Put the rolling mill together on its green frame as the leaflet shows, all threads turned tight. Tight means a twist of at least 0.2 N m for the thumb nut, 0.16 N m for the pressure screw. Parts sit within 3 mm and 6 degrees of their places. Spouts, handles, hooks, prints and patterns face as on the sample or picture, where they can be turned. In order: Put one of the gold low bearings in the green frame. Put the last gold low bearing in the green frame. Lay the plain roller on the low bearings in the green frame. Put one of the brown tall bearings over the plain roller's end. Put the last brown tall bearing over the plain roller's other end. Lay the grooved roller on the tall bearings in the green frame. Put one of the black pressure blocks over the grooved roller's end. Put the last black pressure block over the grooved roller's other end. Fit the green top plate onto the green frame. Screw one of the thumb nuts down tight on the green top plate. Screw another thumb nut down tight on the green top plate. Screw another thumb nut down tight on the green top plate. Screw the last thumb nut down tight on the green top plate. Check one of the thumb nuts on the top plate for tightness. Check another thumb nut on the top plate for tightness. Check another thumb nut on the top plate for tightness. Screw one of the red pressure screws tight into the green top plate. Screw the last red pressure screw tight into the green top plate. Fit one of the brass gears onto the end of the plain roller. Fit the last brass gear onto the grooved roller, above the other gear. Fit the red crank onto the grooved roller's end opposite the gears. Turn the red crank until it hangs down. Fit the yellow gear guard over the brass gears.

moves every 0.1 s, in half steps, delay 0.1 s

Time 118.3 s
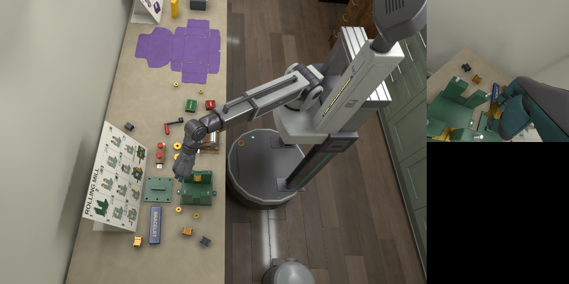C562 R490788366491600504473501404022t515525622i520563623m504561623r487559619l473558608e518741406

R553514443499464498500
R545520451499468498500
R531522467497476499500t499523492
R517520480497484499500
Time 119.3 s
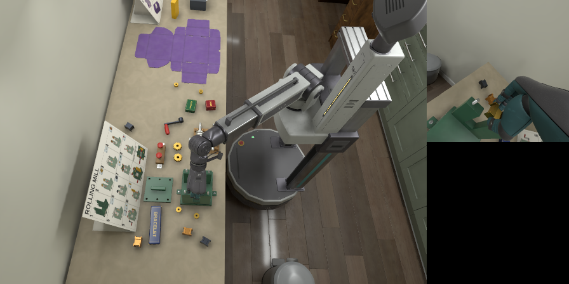C562 R502793352491600501503501400022t515525622i520563623m504561623r487560619l473558608e521746395

hold
R500506500501498502500
R500512500499494504500
R497514499499494504500
R498514501499494504500
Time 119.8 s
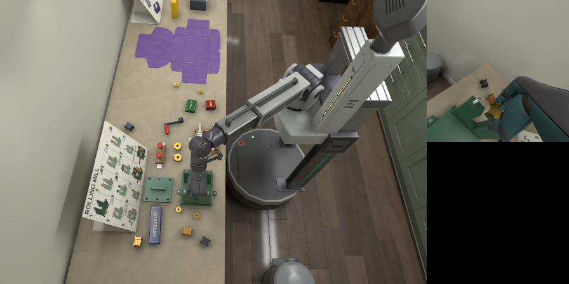C562 R502795352489599500506501400022t515525622i520563623m504561623r487560619l473558608e522747394

R498512501
R499510503
R499514503
R499520503
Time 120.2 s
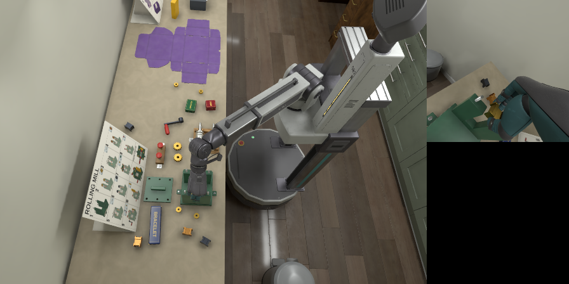C562 R502798351488599500508501400022t515525622i520563623m504561623r487560619l473558608e522749394

R498526501
R498534501
R499544503
R499552503
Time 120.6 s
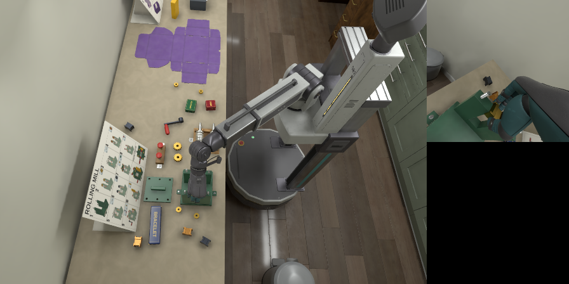C562 R502805351488599500508501400022t515525622i520563623m504561623r487560619l473558608e522754394

R499556503
R499554503
R499548503
R499538503
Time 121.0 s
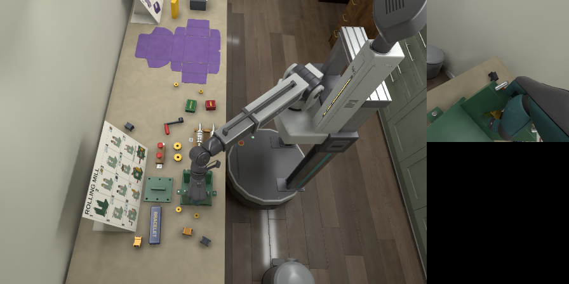C562 R502817351488599500508501400022t515525622i520562623m504561623r487560619l473558608e522764394

R499522503
R499510503
R499504503
Rt501523492i500487496m501491496r501497499
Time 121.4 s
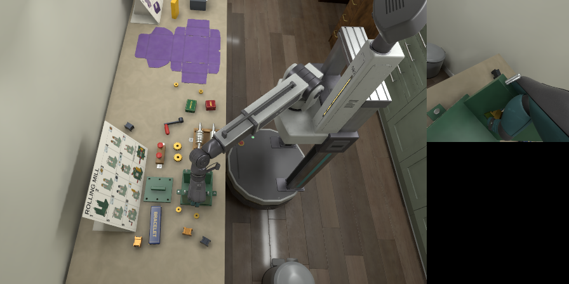C562 R502821351488599500508501400022t515525622i520562623m504561623r487560619l473558608e522769394

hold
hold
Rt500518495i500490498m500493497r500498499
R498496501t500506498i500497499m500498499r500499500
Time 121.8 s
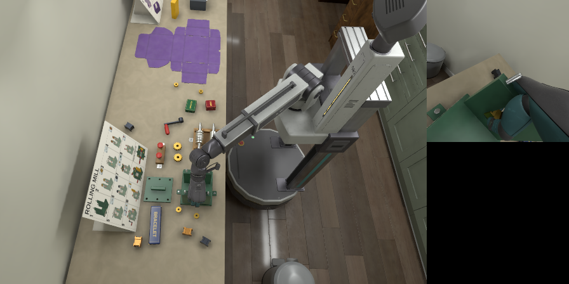C562 R502821351488599500508501400022t515525622i520562622m504561623r488560619l473558608e522769394

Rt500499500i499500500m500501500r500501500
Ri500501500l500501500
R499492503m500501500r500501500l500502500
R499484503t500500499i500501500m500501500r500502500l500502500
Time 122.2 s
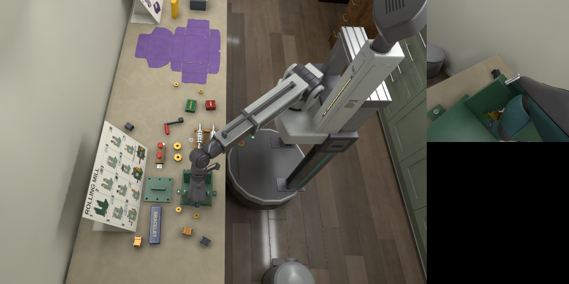C562 R502821351488599500508501400025t515523622i520564623m504562623r488561619l473558608e522769394

R499466503t500498500i500504500m500505500r500505500l500505500
R499446503t500496500i500508500m500510500r500510500l500510500
R498428501t500498500i501507500m500508500r500509500l499512500
R499420503t500501500i501504500r500506500l500509500
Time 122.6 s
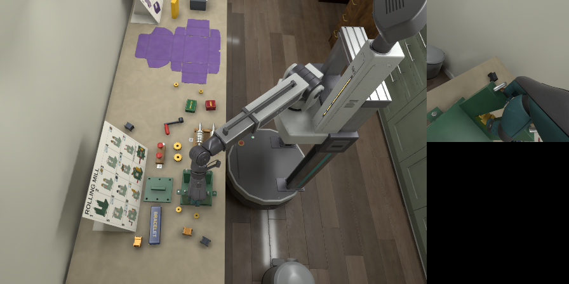C562 R502812351488599500508501400033t515521622i520569624m504569623r488568619l473566608e522763394

R499418503
R498424501l500503500
R498442501
R499462503l500501500
